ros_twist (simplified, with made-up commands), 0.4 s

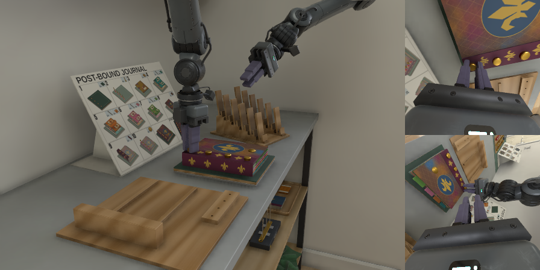R 337 -145 1061, 30 79 -54, 16 52 84, 13. L 445 12 892, 0 0 -100, -91 41 0, 17. Base. Camera 23 872 1220, 39 -87 -29, -91 -41 -1

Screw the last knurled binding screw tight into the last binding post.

right_twist: {linear: {x: 0.000, y: 0.000, z: 0.000}, angular: {x: 0.00, y: 0.00, z: 0.00}}
right_gripper: {position: 0.013}
left_twist: {linear: {x: 0.000, y: 0.000, z: 0.000}, angular: {x: 0.00, y: 0.00, z: -1.07}}
left_gripper: {position: 0.032}
cmd_vel: {linear: {x: 0.000, y: 0.000}, angular: {z: 0.000}}
